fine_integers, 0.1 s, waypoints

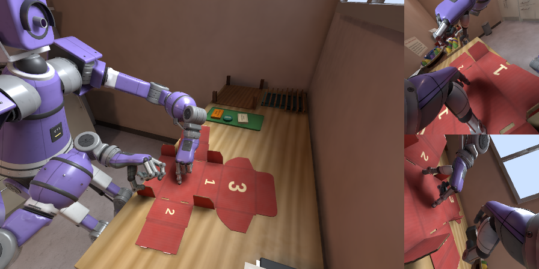R 467 -127 923, 55 -43 -72, 82 40 40, 28, tips 16 17 107, 16 77 107, 6 43 74, -10 40 66. L 519 28 833, 1 -2 -100, 11 99 -1, 73, tips 15 15 121, 15 -103 125, 6 -44 74, -10 -40 66. Base. Camera 691 -450 1372, -16 79 -59, 98 19 -2
46711,-12703,92254,13961,19132,-240,2823,1594,1713,10673,1600,7726,10734,607,4347,7412,-1008,4032,6580,51943,2812,83277,1682,31256,-239,7280,1456,1458,12135,1515,-10280,12451,595,-4364,7397,-989,-4035,6616,0,0,0

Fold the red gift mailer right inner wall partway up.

46636,-17599,91419,13977,19107,-164,2805,1564,1695,10679,1561,7732,10733,609,4358,7382,-1006,4032,6589,51620,3063,81530,1617,31379,0,5783,1636,755,12314,1755,-9158,12763,596,-4365,7406,-990,-4028,6615,-17,-55,7
